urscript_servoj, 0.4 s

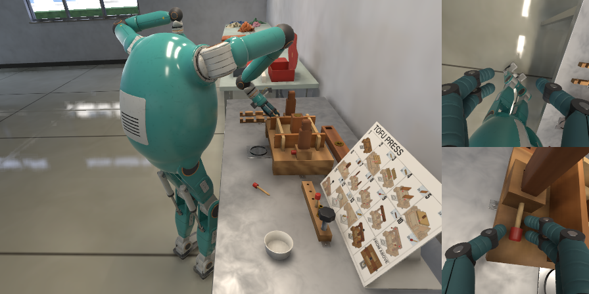R joints 104 34 -122 111 70 -84 -136, 416 -223 840, 30 -61 -73, -56 -74 38, 24, tips 0 -21 146, 12 20 147, -12 21 147. L joints 56 96 -26 129 -71 99 8, 310 330 1068, 1 0 -100, 71 -70 0, 56, tips 0 37 146, 12 -36 147, -12 -36 146. Torso joints 482. Base. Camera -663 -904 1418, 61 61 -51, 68 -73 -5
servoj([1.8169, 0.5893, -2.1283, 1.9434, 1.2177, -1.4748, -2.3742]) # right
rq_move(206) # right
set_thumb([0.000, -0.021, 0.146]) # right
set_index([0.012, 0.020, 0.147]) # right
set_middle([-0.012, 0.021, 0.147]) # right
servoj([0.9701, 1.6774, -0.4458, 2.2511, -1.2310, 1.7244, 0.1441]) # left
rq_move(142) # left
set_thumb([0.000, 0.037, 0.146]) # left
set_index([0.012, -0.036, 0.147]) # left
set_middle([-0.012, -0.036, 0.146]) # left
set_torso([0.482])
set_base([0.000, 0.000, 0.0000])

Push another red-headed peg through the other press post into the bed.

servoj([1.8136, 0.5313, -2.1180, 1.9537, 1.2233, -1.5170, -2.3188]) # right
rq_move(205) # right
rq_move(141) # left
set_thumb([0.000, 0.038, 0.146]) # left
set_base([0.000, 0.000, 0.0003])
